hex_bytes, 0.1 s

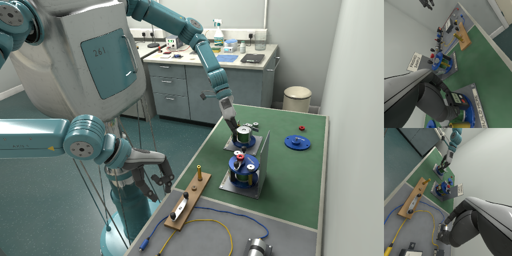R -116 447 431, 22 94 -26, 77 0 64, 12, tips 15 28 124, 15 65 126, 7 44 74. L 121 580 877, 30 95 1, -7 1 100, 21, tips 15 -21 124, 15 -69 125, 7 -45 63. Base. Camera 656, -5 53 84, 100 9 0

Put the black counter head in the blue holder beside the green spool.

800800800800800800E11800800800800800800800800800809800819800800800F24800800800800800800800800800800800800
